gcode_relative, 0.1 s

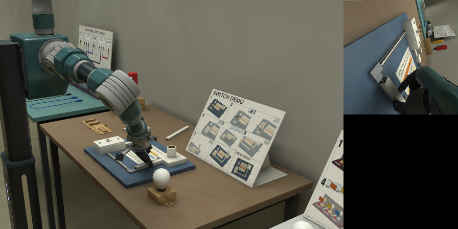R 344 -221 21, 54 0 -84, 1 100 0, 4, tips 15 34 124, 17 62 125, 7 45 63, -10 43 56, -22 42 51. Base. Camera -371 -1495 688, 52 80 -31, 84 -55 -1

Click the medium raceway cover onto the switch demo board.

G91 G1 X0.3 Y0.8 Z-1.5 A0.0 B0.0 C0.0 S0.0
M100 (thumb) 0.0 -4.9 1.9
M100 (index) -1.7 4.4 1.5
